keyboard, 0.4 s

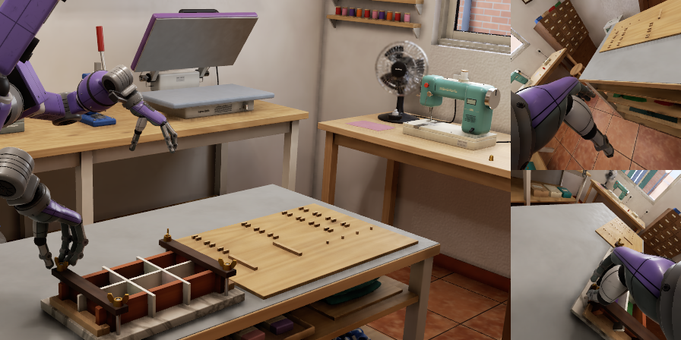R -355 559 1305, 0 100 0, 60 0 80, 17, tips 15 31 124, 21 63 125, 4 63 126, -12 63 122. L -279 533 2095, 0 100 0, -100 0 0, 96, tips 15 12 123, 21 -106 124, 4 -106 125, -13 -107 122. Base. Camera 654, 1 27 96, 100 -4 0

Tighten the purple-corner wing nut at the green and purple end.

R> d2 w2 e12 x11 thumb 0 7 0 index 0 -7 0 middle 0 -4 0 ring 0 -6 0
